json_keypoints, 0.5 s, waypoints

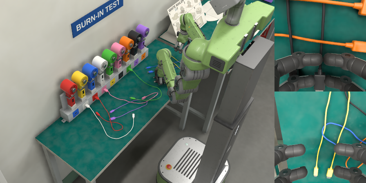R 430 -344 110, 0 0 -100, 1 100 0, 37, tips 18 -27 130, 18 26 130, -18 26 130, -18 -27 130. L 425 -91 -2, 5 -6 -100, -81 58 -7, 0, tips 18 11 127, 18 -5 126, -18 -14 129, -18 14 129. Base. Camera -351 1248 1531, 40 -55 -73, -79 -61 3
{"right": {"points": [430.4, -344.7, 229.6, 430.0, -373.1, 109.5, 430.5, -315.8, 109.6], "thumb": [18.4, -26.8, 130.2], "index": [18.4, 26.4, 130.4], "middle": [-18.4, 26.4, 130.4], "ring": [-18.4, -27.0, 130.3]}, "left": {"points": [418.9, -84.0, 117.3, 416.7, -85.0, -3.1, 432.9, -96.7, -1.7], "thumb": [18.4, 11.0, 126.9], "index": [18.4, -5.0, 125.7], "middle": [-18.4, -14.5, 128.8], "ring": [-18.4, 13.8, 129.4]}, "base": [0.0, 0.0, 0.000]}

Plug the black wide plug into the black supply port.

{"right": {"points": [430.2, -344.9, 229.4, 430.4, -373.5, 109.3, 430.4, -315.9, 109.4], "thumb": [18.4, -27.0, 130.2], "index": [18.4, 26.4, 130.8], "middle": [-18.4, 26.4, 130.8], "ring": [-18.4, -27.0, 131.0]}, "left": {"points": [418.7, -84.4, 114.6, 416.2, -85.4, -5.8, 432.3, -97.1, -4.4], "thumb": [18.4, 10.7, 126.7], "index": [18.4, -4.9, 125.7], "middle": [-18.4, -4.8, 124.7], "ring": [-18.4, 5.1, 124.9]}}
